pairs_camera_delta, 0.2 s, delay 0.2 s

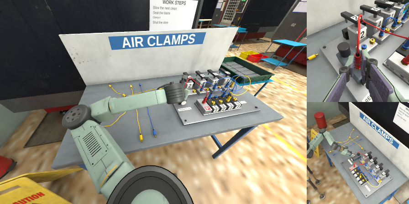R 175 -62 610, 40 -13 91, 87 37 -33, 13. Base. Head -4 44. Camera 492, 0 -72 -69

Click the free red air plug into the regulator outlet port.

position x=+0 y=+15 z=+14 rotation rx=-1.2 ry=-0.3 rz=+0.4 grip=-12 | base forward=+0 left=+0 turn_left=+0.0
